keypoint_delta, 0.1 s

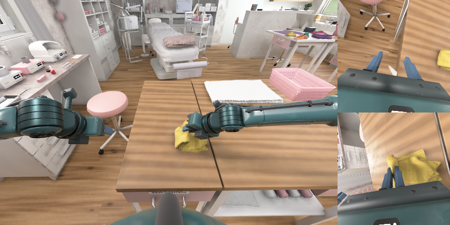R 74 404 372, -47 74 49, 85 53 0, 8. L -234 341 305, 2 82 57, 100 -2 0, 60. Base. Head 0 40. Camera 1281, 0 64 77, 100 0 0

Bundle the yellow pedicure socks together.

R518512499492492500482490500 L500500500
